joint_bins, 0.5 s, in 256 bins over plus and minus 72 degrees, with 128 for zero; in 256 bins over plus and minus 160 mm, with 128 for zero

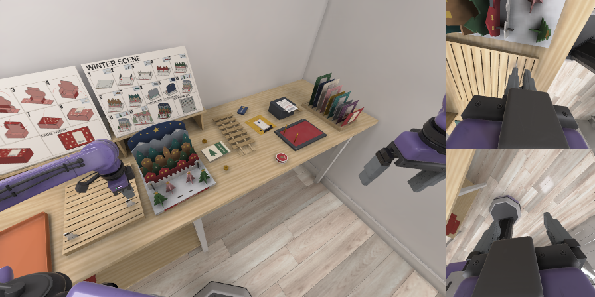R joints 170 65 29 117 -22 -114 75, 400 -320 361, 0 0 -100, 0 -100 0, 94. L joints 48 91 118 121 -68 -94 8, 388 396 119, -1 0 -100, -78 -63 0, 13. Torso joints 786. Base. Camera 128 13 702, 67 11 -74, 16 -99 0

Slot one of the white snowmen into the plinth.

128 128 128 128 128 128 128 255 126 130 123 125 123 137 120 34 128 128 128 128
